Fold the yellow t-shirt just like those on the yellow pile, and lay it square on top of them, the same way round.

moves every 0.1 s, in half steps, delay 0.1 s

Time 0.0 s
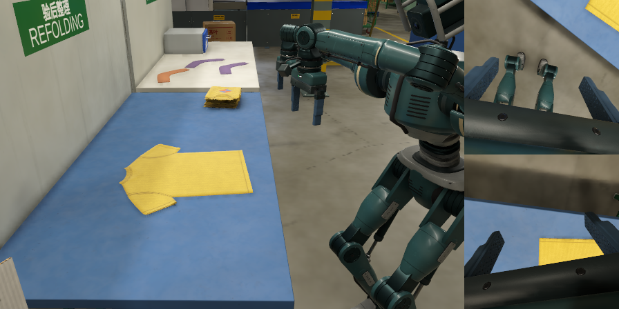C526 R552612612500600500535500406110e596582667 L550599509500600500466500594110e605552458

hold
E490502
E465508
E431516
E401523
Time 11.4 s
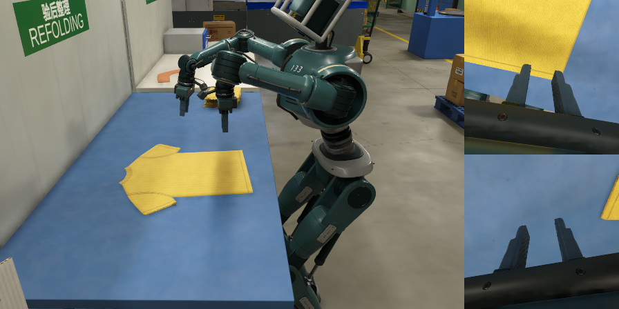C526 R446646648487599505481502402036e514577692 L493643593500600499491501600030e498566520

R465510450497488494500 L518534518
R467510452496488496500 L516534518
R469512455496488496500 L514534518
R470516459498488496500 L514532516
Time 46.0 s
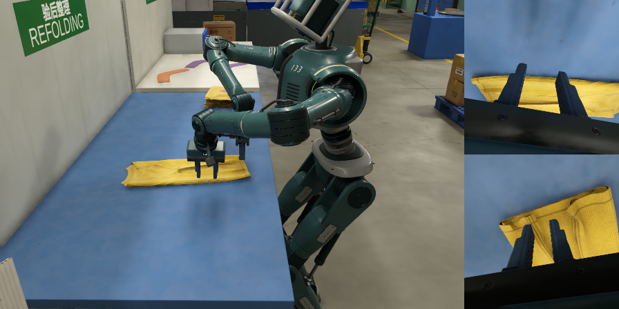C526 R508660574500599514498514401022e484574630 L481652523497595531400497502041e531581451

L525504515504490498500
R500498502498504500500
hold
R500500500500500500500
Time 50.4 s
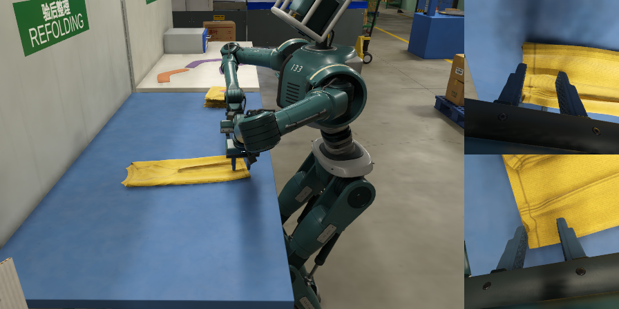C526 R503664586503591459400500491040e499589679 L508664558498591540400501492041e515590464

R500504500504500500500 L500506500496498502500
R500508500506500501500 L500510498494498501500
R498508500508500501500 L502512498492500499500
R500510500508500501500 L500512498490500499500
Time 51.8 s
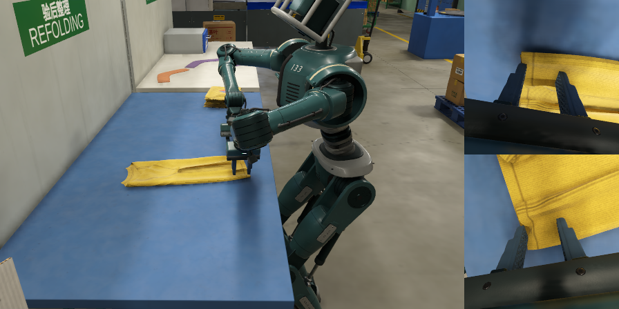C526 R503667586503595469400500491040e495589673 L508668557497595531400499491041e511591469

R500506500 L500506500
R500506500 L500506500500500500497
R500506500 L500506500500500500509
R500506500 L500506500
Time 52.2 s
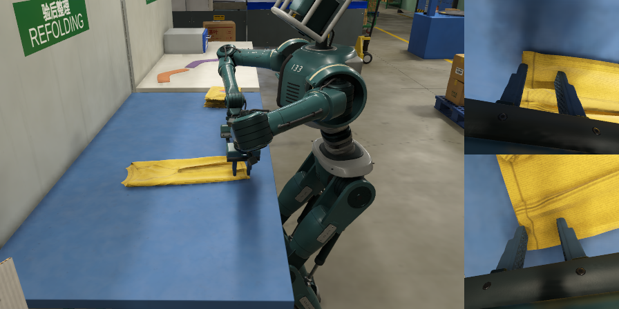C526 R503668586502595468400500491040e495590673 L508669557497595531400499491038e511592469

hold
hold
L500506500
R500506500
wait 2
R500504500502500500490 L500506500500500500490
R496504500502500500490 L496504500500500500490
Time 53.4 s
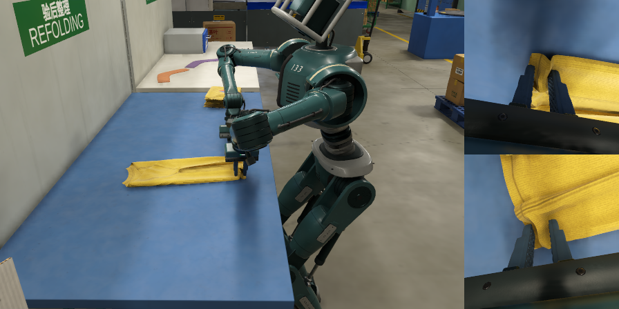C526 R502668585503595469400500491021e495590673 L506669557497595531400500491020e511592469

L494504497500498500500
hold
hold
R496504502500500500490 L496506500500500500490
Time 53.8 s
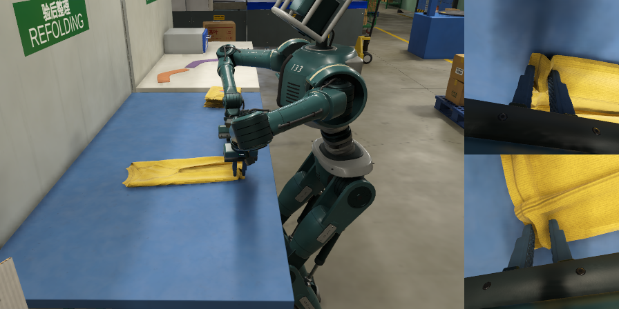C526 R501668585503595469400500491021e495590673 L506669557497595531400500491020e511592469

R492504501500500500490 L494506499500500500490
R490506499500502500491 L492506499500500500492
R492506499500500500494 L490506497500500500494
R492504501500500500494 L490506497
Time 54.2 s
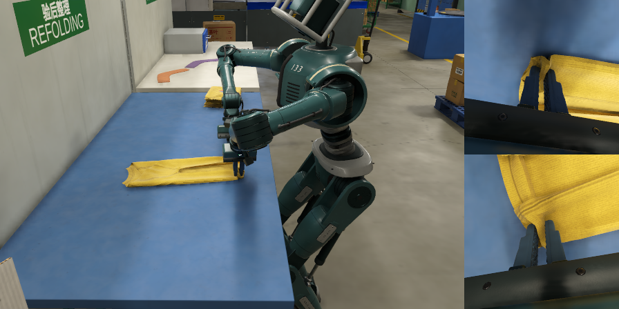C526 R500668585503595469400500491011e495590673 L505669557497595531400500491007e511592469

R492504501500500500494
R496506502502500500495
hold
hold
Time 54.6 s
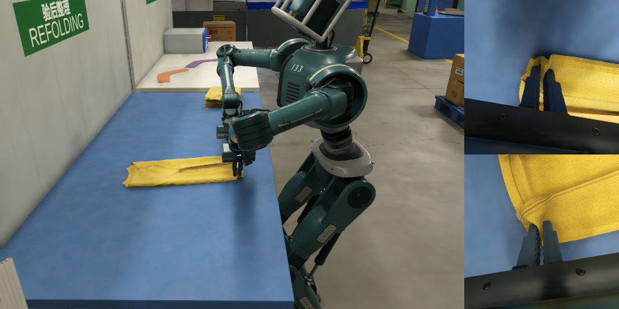C526 R499668585503595469400500490006e495589673 L504669557497595532400500491007e511592469

hold
R500494500500502500500 L500494498498500502500
R500484498 L500482496
R500474496 L500474496
R502472496 L500472496
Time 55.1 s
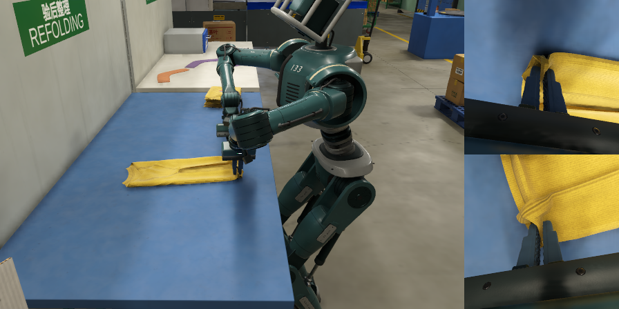C526 R499667585502595469400500491006e495589673 L504668556497595531400499491007e511590468

R502470496 L500470498
R500470496 L500470498
R500470496500502498500 L500470496
R500468496 L500468496498500500500
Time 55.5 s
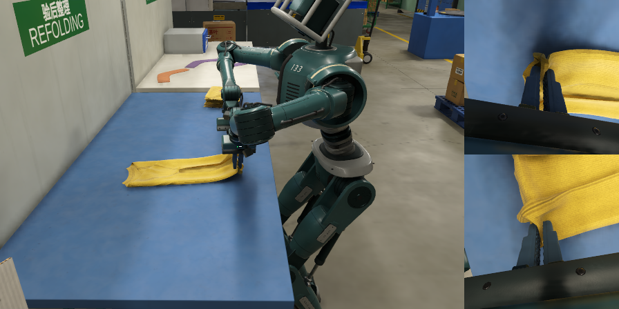C526 R500660584502595469400500491006e495586673 L504661556496595531400499491007e512587467

R502466496 L500466496
R500464496 L498464496
R498464496 L496462496
R498462496e502474500 L496462496e509474491
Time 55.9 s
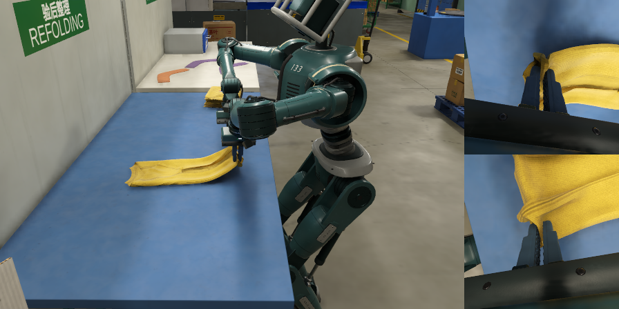C526 R500652583503595469400500492006e495582673 L504653555496595530400499491007e513583466

R496460496e502472498 L496460496e509472493
R497458494 L496458496e509474495
R497454494 L496454496e511474491
R497450494 L494452495500502498500
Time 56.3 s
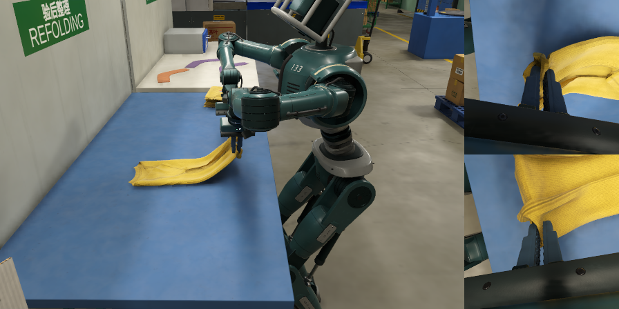C526 R499644582503595469400500492006e496577673 L503644554496595530400499491007e515577464

R492450495 L493450493
R491452493 L489450493
R487462493 L484460494
R479472494 L477472494
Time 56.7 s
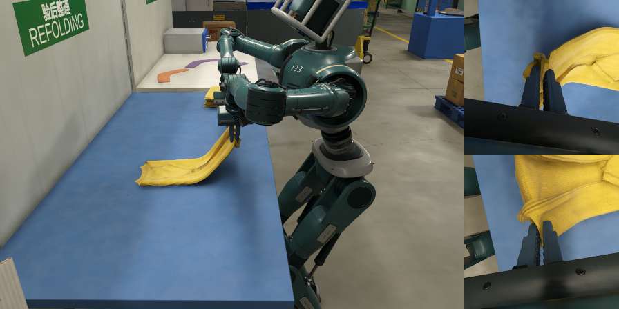C526 R498633581503595469400500492006e497572673 L501634552497595530400500491007e518573463

R462482494 L465484492
R452488493 L453490491
R448498495500500498500 L448496493
R450506497500500496500e493502491 L448502495500500498500
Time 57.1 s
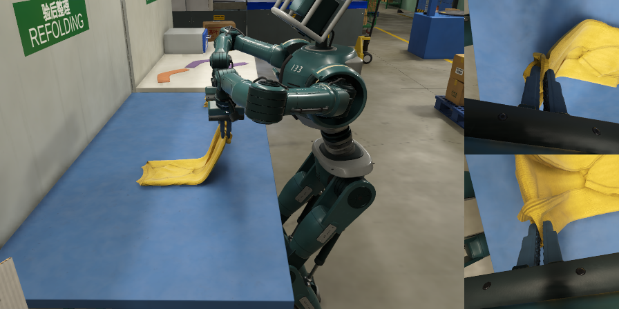C526 R489630580503595469400501492006e496571671 L493630551497595530400500491007e518572463

R452512497500500496500 L452510495500500496500
R454516497500500496500 L452516495501500494500
R456520497500500496500 L454520497501500494500e484510514
R456522497500500496500 L458520498500500496500e487508513
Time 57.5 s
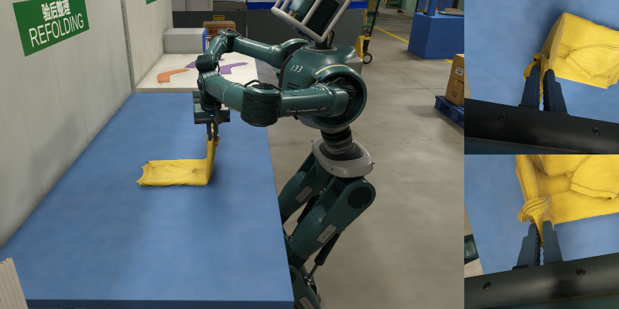C526 R479632579506595470400504492006e494573669 L482633550501595530400504491007e515574465

R460522498500502496500 L460520496500500496500e487510513
R462522496500502496500 L462522496500500496500
R464524496500500496500 L462524496500500496500
R466526498500500496500 L466524497500500496500
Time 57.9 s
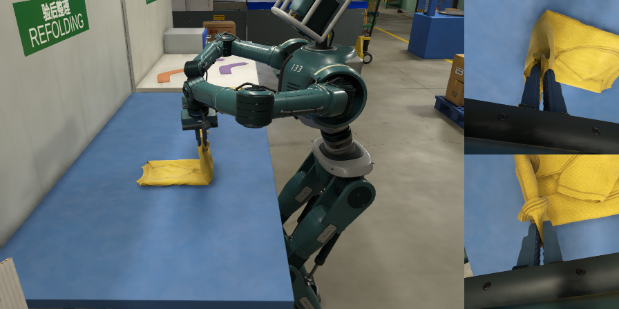C526 R472636578509595470401507492006e492576665 L475637549504595530401507491007e512577468

R468524499500500496500 L468524497500500496500
R470524499500500496500 L470524497
R472524497 L470524497500500498500
R472524497500500498500 L472522497500500498500
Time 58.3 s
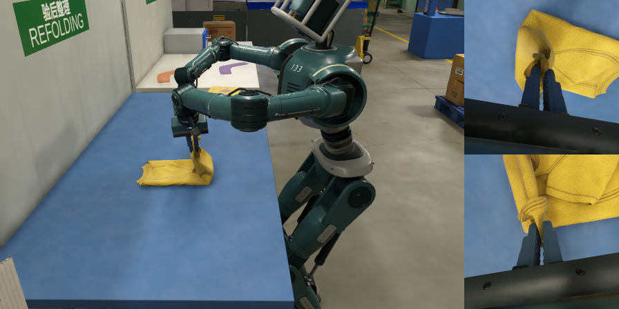C526 R464642578513595470401511492006e489580662 L467643548506595531401509491007e509580471

R474522499 L474522497500500496500
R476520500500500498500 L476522498
R476520498 L476520498
R478520498500502498500 L478520498500500500500
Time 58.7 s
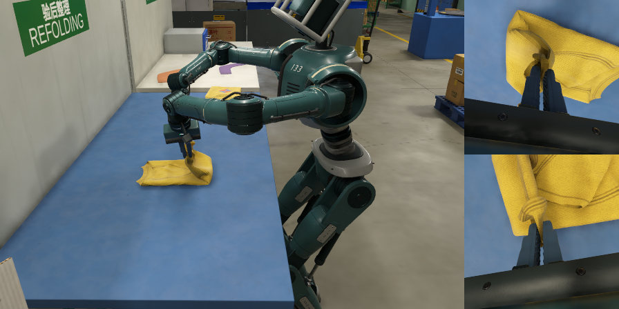C526 R459647577514594470401512492006e488583659 L462647548509595531401512491007e507583475

R480520498 L478520498500500498500
R480520500500500498500 L480520498
R480520500 L480520498500500498500
R484518498500500498500 L482518498
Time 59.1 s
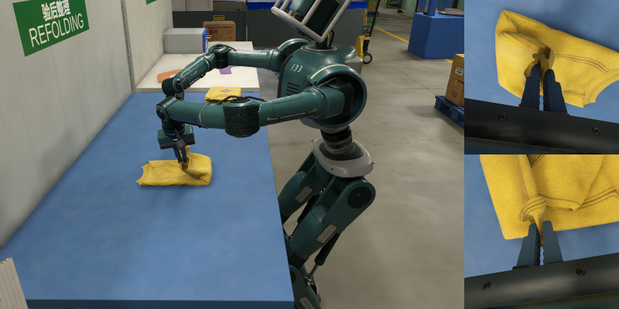C526 R454651577515594470401513492006e487586656 L457651547510595531401513492007e505586478

R490512499 L490512499
hold
hold
hold
hold
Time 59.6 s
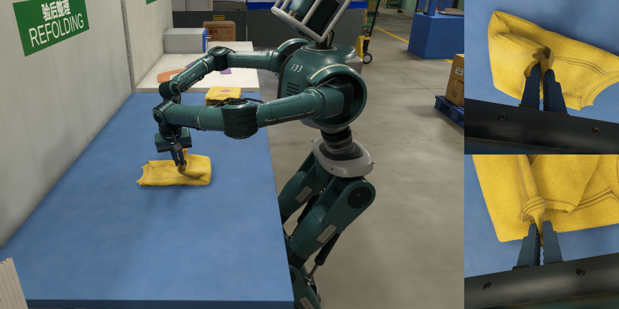C526 R452653577516594470401514492006e486588654 L455654547510595531401513492007e504588479

hold
L498498500
hold
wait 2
R490502499 L490504499
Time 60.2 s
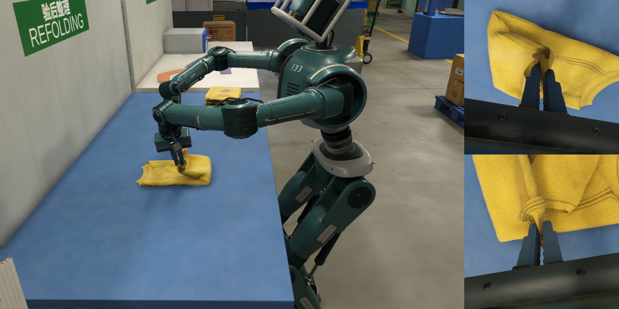C526 R452653577516594470401514492006e486588654 L455653547510595531401513491007e504588479

R480506500 L480508498500500498500
R474510499 L474512499
R472510499 L474512499
R470510497 L470514499502500500500
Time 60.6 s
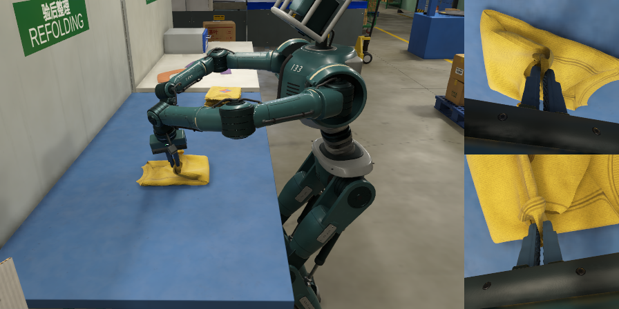C526 R448655576516594470401514492006e485589651 L451655547511594531401514491007e502589482

R468514497 L466516498
R464516500 L462518498
R464516500 L462518500
R464516498500500502500 L464518500500498502500
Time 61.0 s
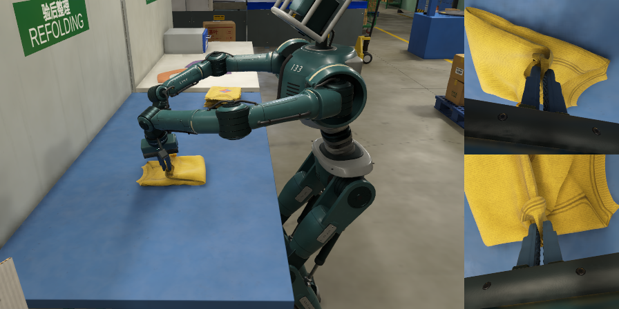C526 R441658576516594470401514492006e484591646 L443658547511594532401514491007e500592488

R466518498502500504500 L464518498
R470518501502500504500 L468518499500500504500
R472516501500500504500 L472516499
R476514502 L474514499500500504500
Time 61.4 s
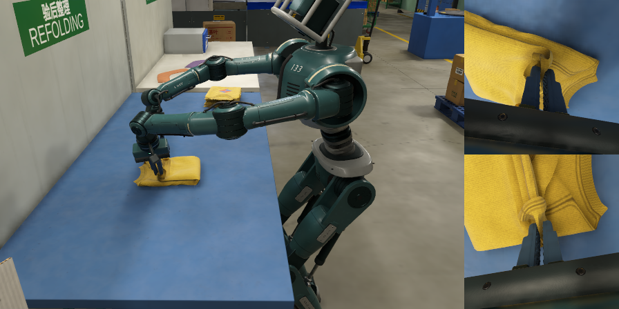C526 R434661576514595471401512492006e483594640 L436662547509594532401512491007e498595496

R482512500500500502500 L478512500
R488508501 L488508501
hold
hold
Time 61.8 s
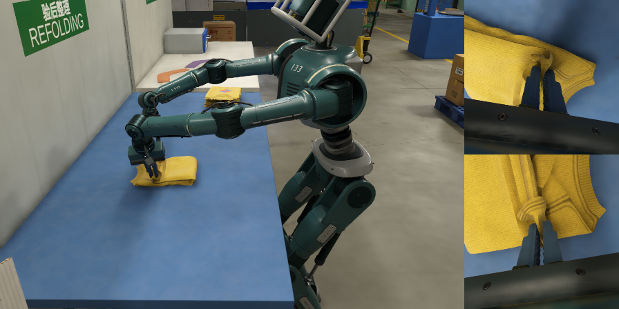C526 R431663576513595470401511491006e483596636 L432664547508594532401511491007e497597501

hold
R504484500500500502500 L504484498500500502500
R508468501 L508468499
R512458501500500502500 L514458499500500502500
R516456502500500502500 L516456502
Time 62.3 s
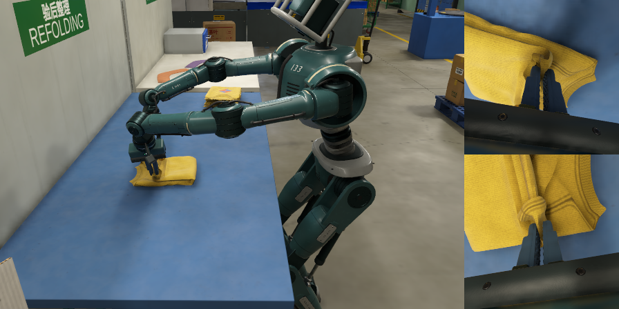C526 R431660576512595470401510491006e483594638 L433661547507595532401510491007e497595498

R520450502 L520450502500502502500
R524448502500500502500 L524446502500502502500
R528446501500500502500 L530446503500500504500
R532444501500500504500e509458533 L534444503e514456461
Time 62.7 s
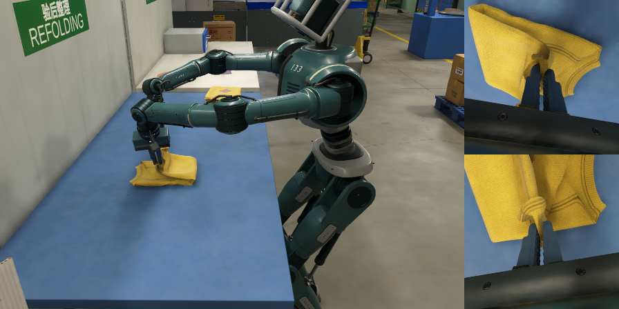C526 R435651576511595470401509491006e484588645 L437652547506595532401509491007e499589491

R538444502 L538444504500500502500e516458465
R542446504500500502500 L542446504500500502500
R542452504500500502500 L542452502500500504500
R540456502500500502500 L540454502
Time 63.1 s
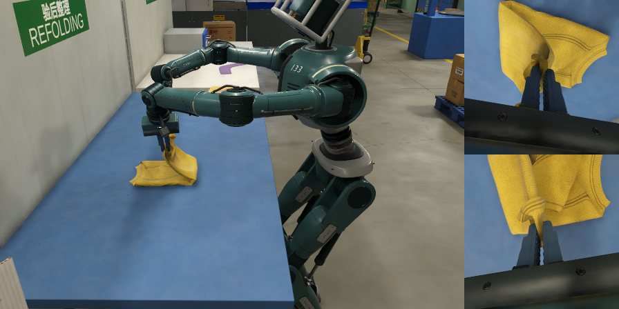C526 R443638577508595470401506491006e486580652 L445639548503595531401506491007e502581483

R538462502500500502500 L538462504500502502500
R536468504500500502500 L538468504
R534474503 L534472503500500502500
R528478501 L528478503
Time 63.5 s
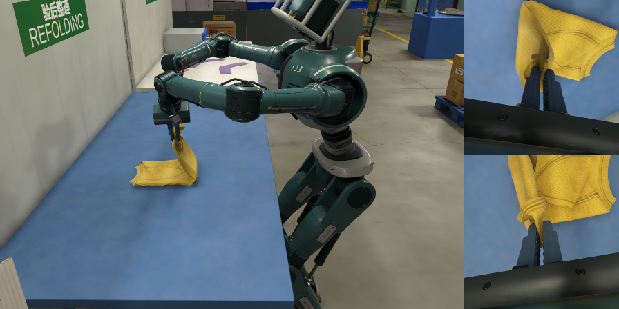C526 R452630578506595470400503491006e488575658 L454631548501595531400504491007e506576477

R508492501500500500500 L508492501
R484506498 L484506498
R470514497 L470514497
R468516497 L468518497
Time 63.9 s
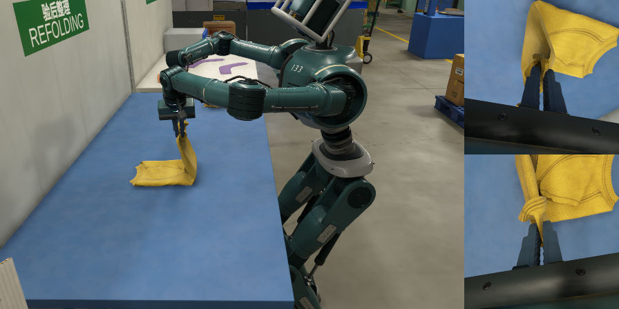C526 R454628578505595470400503491006e489574659 L456629549500595531400503491007e507575476

R470518497 L470518497
R468522499 L468522497
R464526498 L464526498
R462530498 L462530496
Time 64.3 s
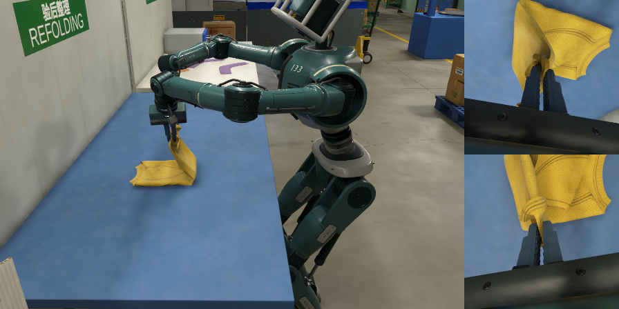C526 R447632577506595470400503491006e487577655 L449632548500595531400503491007e504578480

R462532496 L464534496
R464536496 L464536496
R464540498 L464540496
R464542498 L464540496
